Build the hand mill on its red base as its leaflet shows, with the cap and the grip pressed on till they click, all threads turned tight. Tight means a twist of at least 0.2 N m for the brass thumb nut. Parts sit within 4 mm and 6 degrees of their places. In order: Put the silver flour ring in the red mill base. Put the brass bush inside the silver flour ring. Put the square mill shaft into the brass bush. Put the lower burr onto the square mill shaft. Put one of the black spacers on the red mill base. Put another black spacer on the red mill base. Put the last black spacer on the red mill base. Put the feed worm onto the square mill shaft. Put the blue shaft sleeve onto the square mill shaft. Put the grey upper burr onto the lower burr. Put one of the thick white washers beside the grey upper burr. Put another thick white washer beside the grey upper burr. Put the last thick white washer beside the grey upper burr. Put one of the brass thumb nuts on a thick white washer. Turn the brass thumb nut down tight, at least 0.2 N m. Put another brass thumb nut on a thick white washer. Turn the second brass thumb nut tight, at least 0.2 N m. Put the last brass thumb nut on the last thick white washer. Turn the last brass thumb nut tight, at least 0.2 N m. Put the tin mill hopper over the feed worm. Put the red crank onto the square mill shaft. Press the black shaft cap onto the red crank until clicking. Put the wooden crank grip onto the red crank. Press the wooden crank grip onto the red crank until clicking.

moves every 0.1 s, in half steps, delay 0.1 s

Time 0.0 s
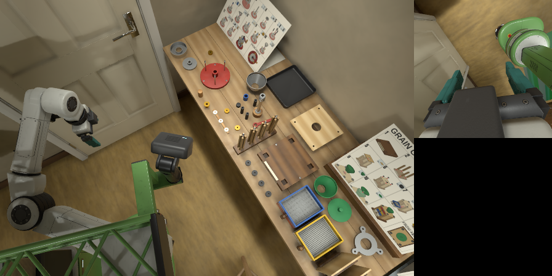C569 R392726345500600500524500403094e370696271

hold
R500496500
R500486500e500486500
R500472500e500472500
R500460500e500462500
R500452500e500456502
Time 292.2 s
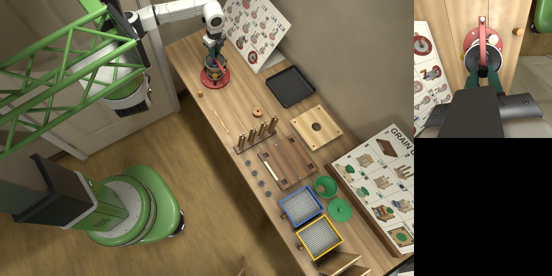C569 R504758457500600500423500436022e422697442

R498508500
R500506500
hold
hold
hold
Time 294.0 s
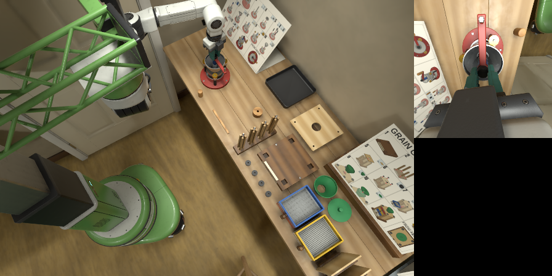C569 R503761457500600500423500436022e422698442

hold
R500496500
hold
R500498500
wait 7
R500500500500500500515
hold
hold
hold
hold
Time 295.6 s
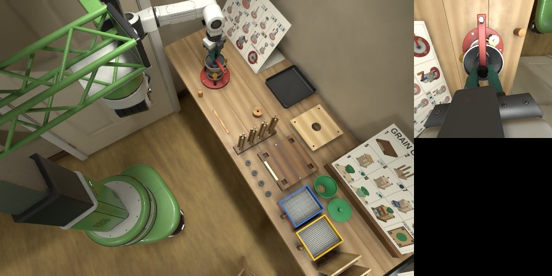C569 R503761457500600500423500436028e422698442

hold
hold
hold
R496474494500494500500
R490452484500484500500
R476460462500450500500
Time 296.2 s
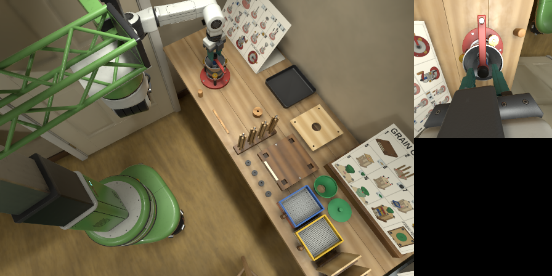C569 R503757457500600500425500434037e421696442

R462484442500416502500e458510488
R452496428500398502500e448526480
R450500424500392500500e450536474
R454508430500392500500e456542472
R460518438498396500500e464548470
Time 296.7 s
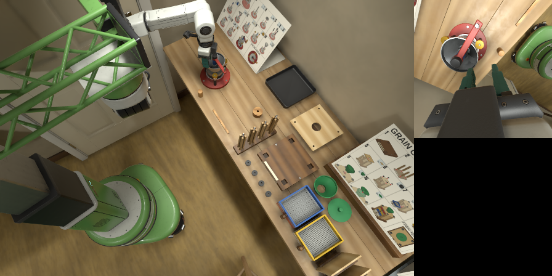C569 R491754438500600501507501400037e408703437

R466536446498418500500e470552468
R472552456498444502500
R482570472500470502500
R490582484500490500500
R496588492
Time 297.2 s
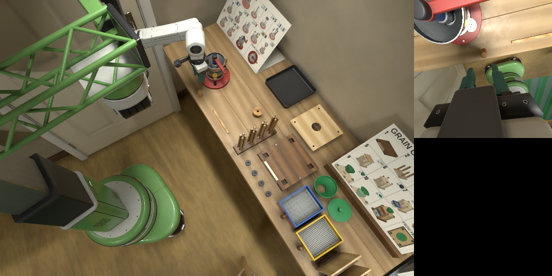C569 R485767429500600500550500414037e402716428

R498588498
R500574500
R500554500
R500528498
hold
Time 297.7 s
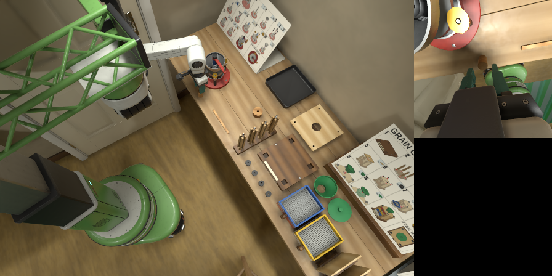C569 R485787428500600500550500413037e402724423

R500500500
hold
R500502500
R500512500e502498500
R500526500
R498536500
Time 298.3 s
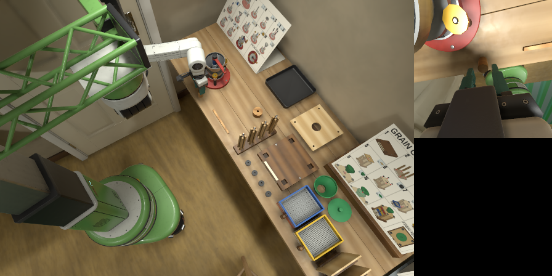C569 R485789429500600500550500413037e402724423

R498540498
R498534500
R498526500
R500516500
hold
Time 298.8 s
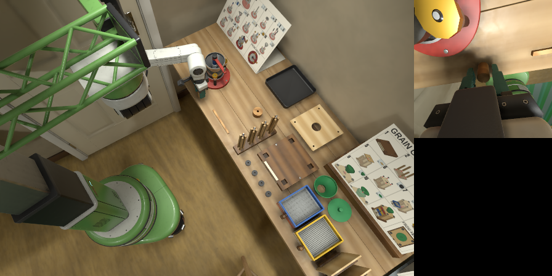C569 R484798428500600500550500413037e402727421

hold
R500498500500500500462
hold
hold
hold
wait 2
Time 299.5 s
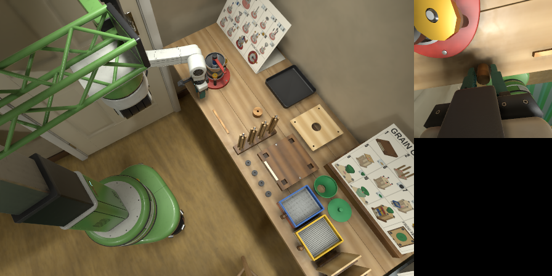C569 R484798428500600500550500413024e403727421

hold
hold
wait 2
R500476500
R500448500
R500426500
